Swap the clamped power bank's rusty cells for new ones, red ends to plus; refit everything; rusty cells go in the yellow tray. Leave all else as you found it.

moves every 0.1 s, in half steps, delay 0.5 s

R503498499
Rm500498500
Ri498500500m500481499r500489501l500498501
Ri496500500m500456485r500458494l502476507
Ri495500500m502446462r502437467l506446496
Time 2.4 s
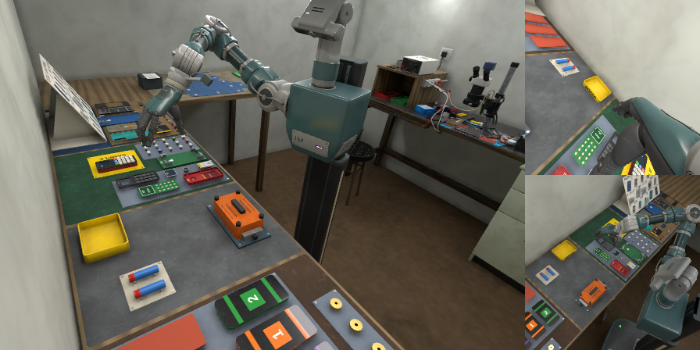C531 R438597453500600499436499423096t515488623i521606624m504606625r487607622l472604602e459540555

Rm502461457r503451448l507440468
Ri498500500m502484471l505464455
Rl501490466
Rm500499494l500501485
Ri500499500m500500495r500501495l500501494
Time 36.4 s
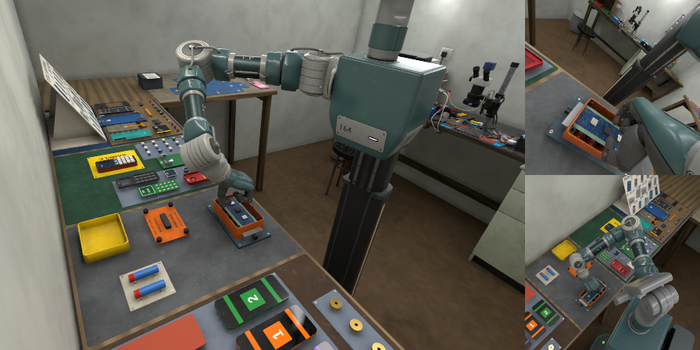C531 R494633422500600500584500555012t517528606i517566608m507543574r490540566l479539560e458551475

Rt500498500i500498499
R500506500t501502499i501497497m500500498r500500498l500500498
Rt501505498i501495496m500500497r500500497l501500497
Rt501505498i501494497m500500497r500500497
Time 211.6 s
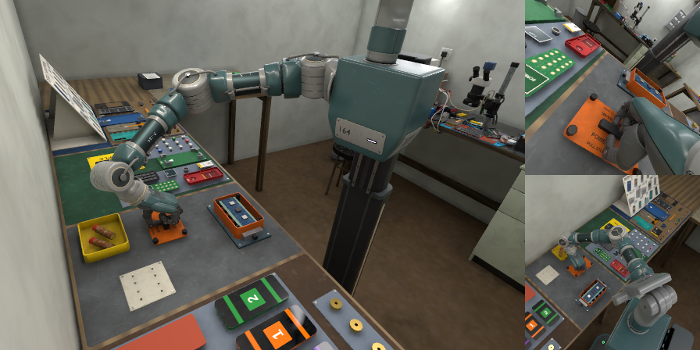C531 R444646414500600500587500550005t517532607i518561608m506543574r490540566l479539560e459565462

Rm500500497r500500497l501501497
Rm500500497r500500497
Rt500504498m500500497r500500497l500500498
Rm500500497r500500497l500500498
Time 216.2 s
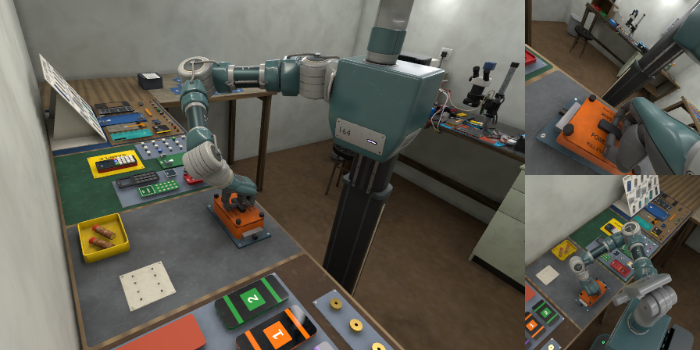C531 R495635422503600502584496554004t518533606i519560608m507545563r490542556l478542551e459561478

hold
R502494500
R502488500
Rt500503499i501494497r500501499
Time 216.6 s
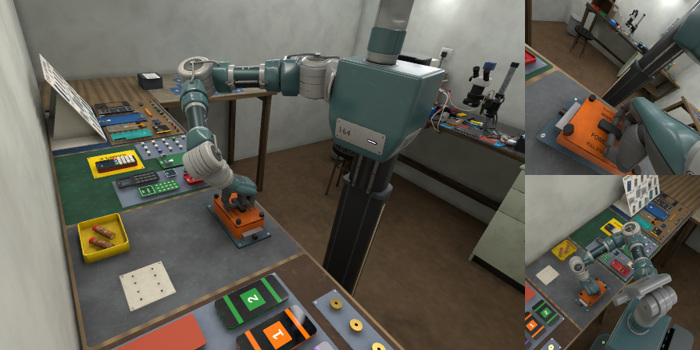C531 R495635422503600502584496554004t518533606i519560608m507545563r490542556l478542551e459561478

hold
hold
hold
hold
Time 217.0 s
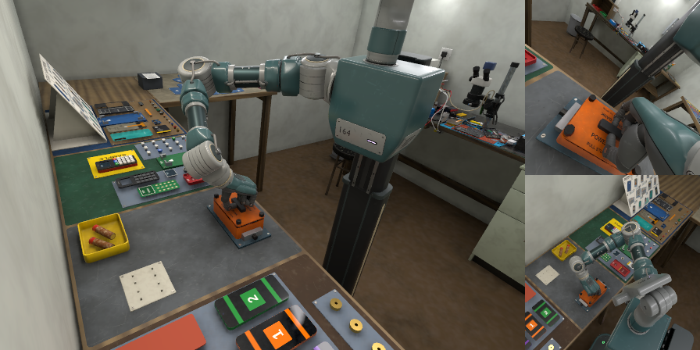C531 R495634422503600502584496554004t518533606i519560608m507545563r490542556l478542551e459560478

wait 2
R504500501500502502500
hold
R504502501
R502504500500500502500
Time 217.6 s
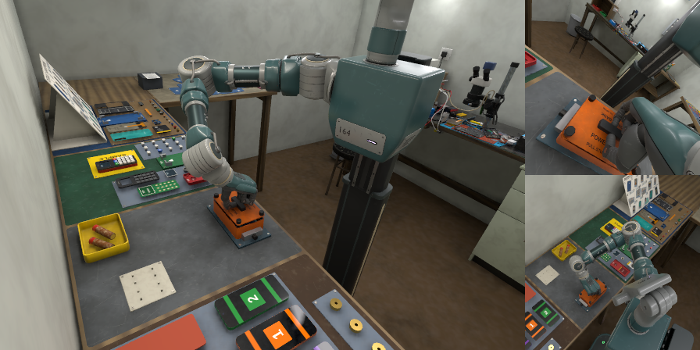C531 R495633422503600502584496554005t518532607i519559608m507545563r490543556l478542551e459560478

R502506500
R502504500
hold
hold
hold
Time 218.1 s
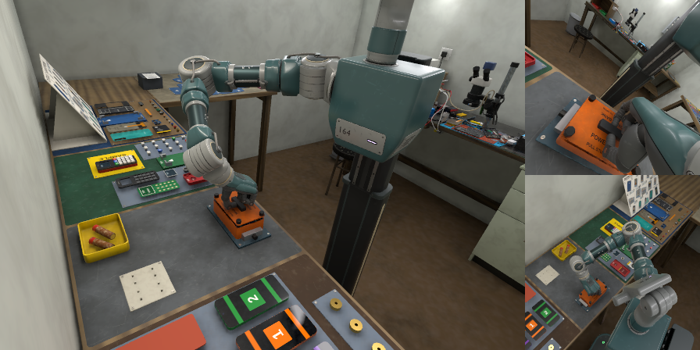C531 R495634422502600502584497554005t518532607i519559608m507545563r490543556l478542551e459560479

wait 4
R504494501
R504490501
R502490498
R502496498
hold
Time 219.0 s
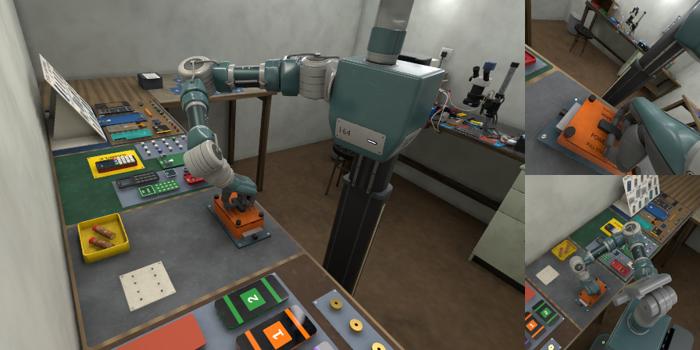C531 R495635422502600502584498554005t518532607i519559608m507545563r490543556l478542551e460561479

hold
hold
hold
hold
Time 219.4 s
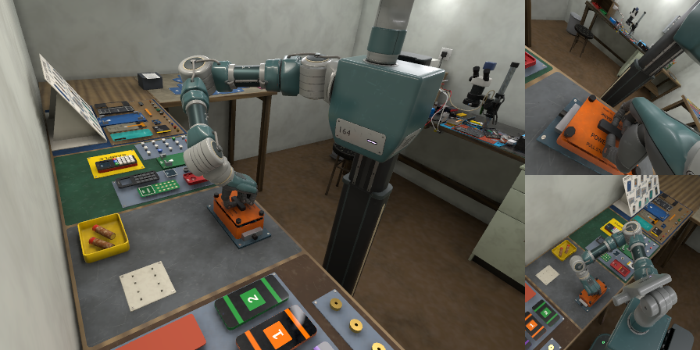C531 R495633422502600502584498554005t518532607i519559608m507545563r490543556l478542551e459560479

hold
hold
R504502501
R504504501
R502506500
R502504498e499494496
R502502498
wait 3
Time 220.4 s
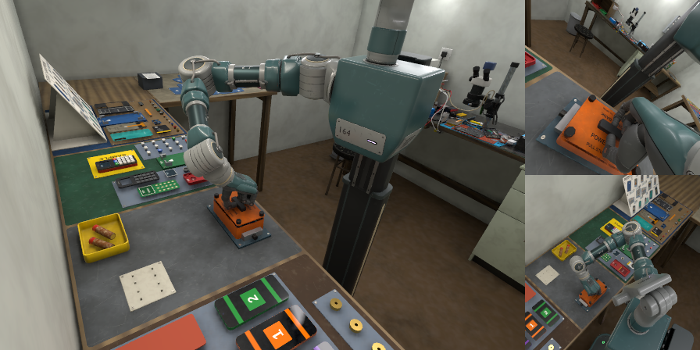C531 R495634422502600502584498554005t518532607i519559608m507545563r490543556l478542551e460561479

hold
hold
hold
R502494500
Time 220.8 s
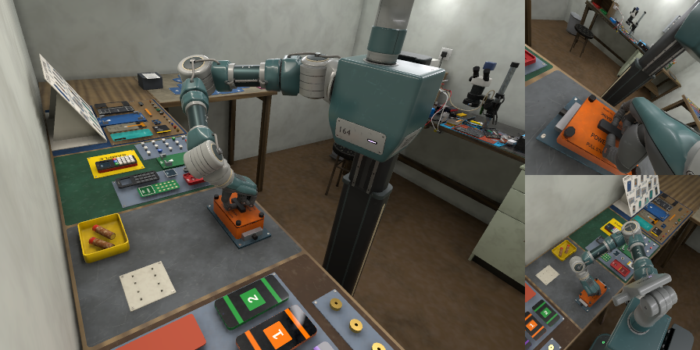C531 R495635422502600502584498554005t518532607i519559608m507545563r490543556l478542551e459560478

R502490500
hold
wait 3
R504498501
hold
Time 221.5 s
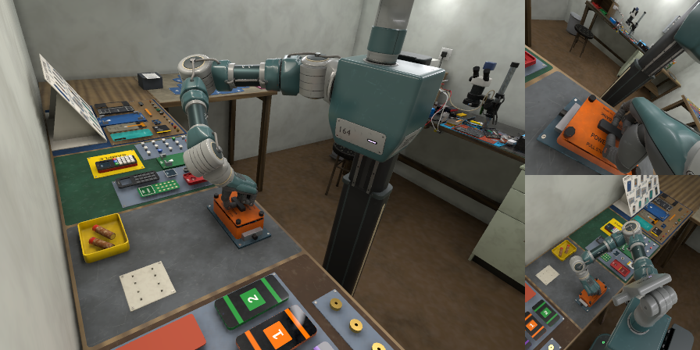C531 R495634422502600502584498554005t518532607i519559608m507545563r490543556l478542551e459559478

hold
R502498498
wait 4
R504500501498500500500
R504502501
R502504500
R502504500
R502504500
hold
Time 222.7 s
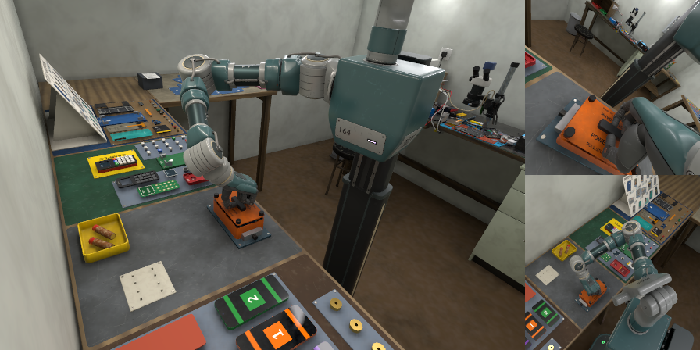C531 R495633422502600502584498554005t518532607i519559608m507545563r490543556l478542551e459559479

hold
R504500499
hold
hold
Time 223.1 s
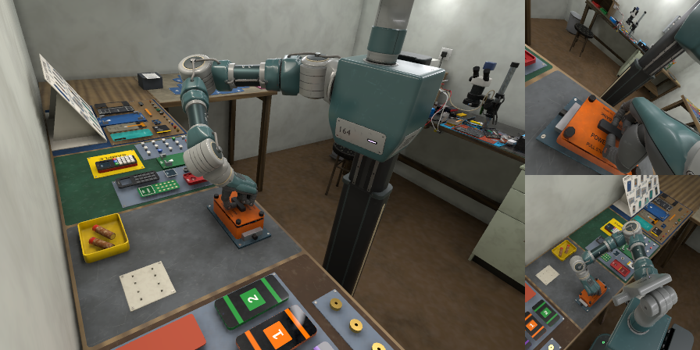C531 R495634422502600501584498554005t518532607i519559608m507545563r490543556l478542551e459560479

hold
hold
R502494500
R502490500
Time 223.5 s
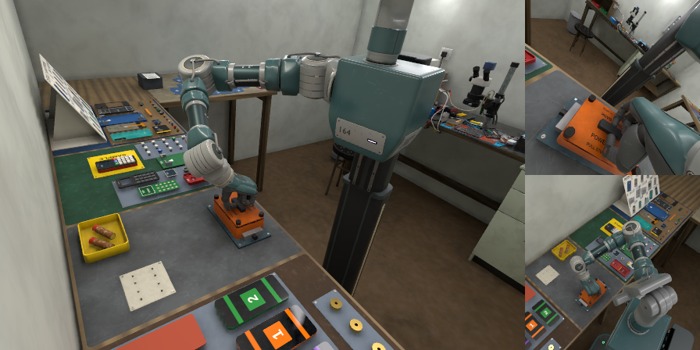C531 R495635422502600501584498554005t518532607i519559608m507545563r490543556l478542551e459560479

R502490500
hold
hold
hold
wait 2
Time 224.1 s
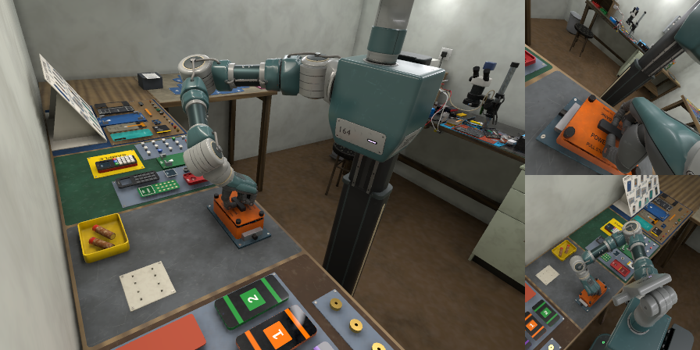C531 R495633422502600501584498554005t518532607i519559608m507545563r490543556l478542551e459559479

hold
hold
R502502498502500500500
R502504500
R502504500
R504504501
R504504501
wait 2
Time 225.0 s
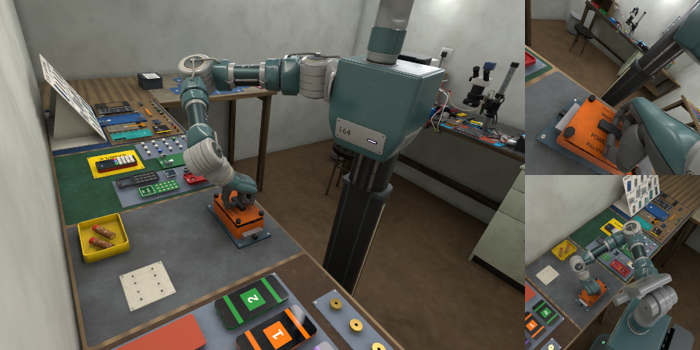C531 R495634422502600502584497554005t518532607i519559608m507545563r490543556l478542551e459560478

hold
hold
hold
hold
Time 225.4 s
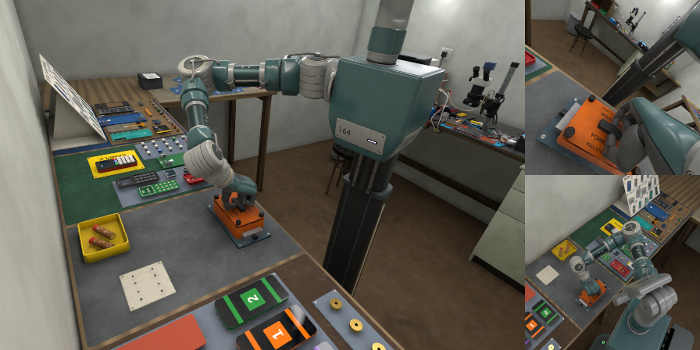C531 R495635422502600502584497554005t518532607i519559608m507545563r490543556l478542551e459560478

R502500498
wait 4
R504502501
R502506500
R502506500502500500500
R502506500t501502499i500496497
Rt500501500i500499499
R502500500t500499500i500501500
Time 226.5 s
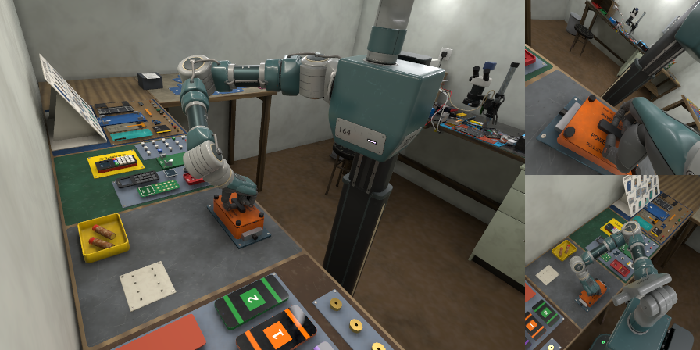C531 R495635422502600502584497554005t518532607i519559608m507545563r490543556l478542551e459560478

Rt500498500
Rt500497500i500502500
Rt500497500i500502500
Rt500494502i500506500m500500502r500499501l500499501
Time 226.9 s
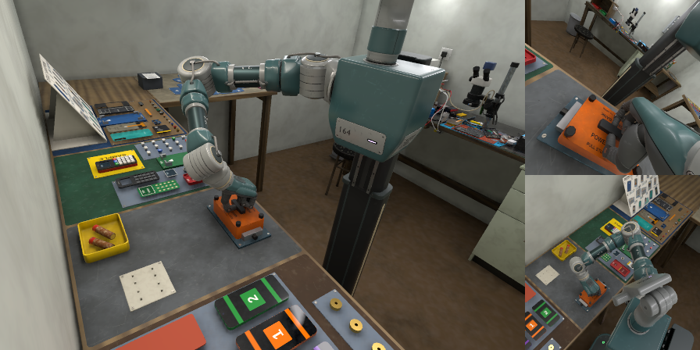C531 R495636422502600503584497554005t518533606i518560608m507545563r490543556l478542551e459561478

Rt499495501i499505500m500499506r500499502l500500503
Rt499495501r500500505l500499504
R502498498m500500506r500499504l501497504
R502488498m500500506r500498506l501498504
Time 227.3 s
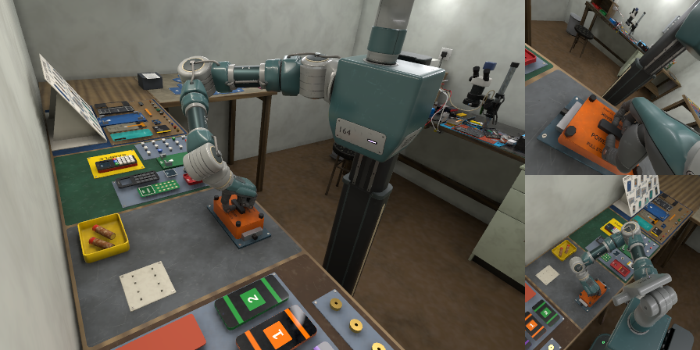C531 R495636422502600503584497554009t518529606i519562608m507545563r490543556l478542551e459561478

R504474499t500501500i500497500m500500505r500499506l501499504
R503458503t500505500i500495500
R503452507i500495500r500500502
R501468525t500504500i501495500
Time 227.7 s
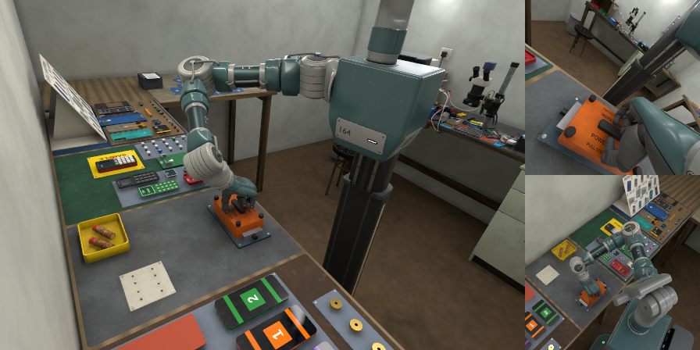C531 R495636422502600503584497554015t517525606i518567608m507544569r490542560l478540555e459560478

R500492545500500498500t500503500i501495500
R497510569501498496500t500503500i500495500
R496516581t500503500i500495500
R497514567500498498500t500504500i500495500
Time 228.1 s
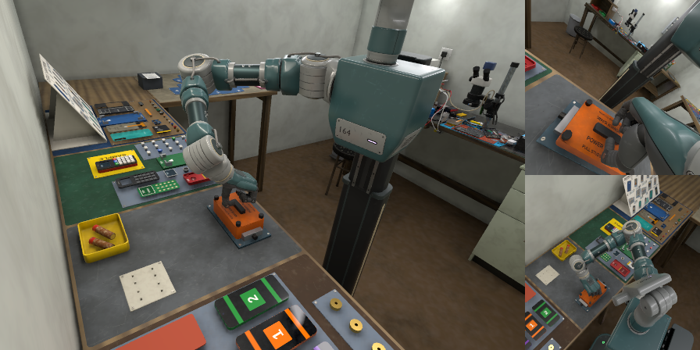C531 R495629423502600502584497554010t517528607i518563608m507544574r490540566l479539559e459558480

R501508541t500504499i501495499
R500504516t500504499
Rt500503500i500497500
Rt500503500
